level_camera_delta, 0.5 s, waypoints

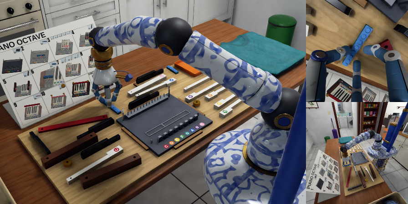R -177 715 986, 1 100 0, -74 1 -67, 30, tips 0 -23 146, 20 11 147, -20 11 147. Base. Camera 765, -1 59 81, 100 2 0

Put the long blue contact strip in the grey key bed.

R500515499500500500501t500500500i501500500m499500500 B500500500
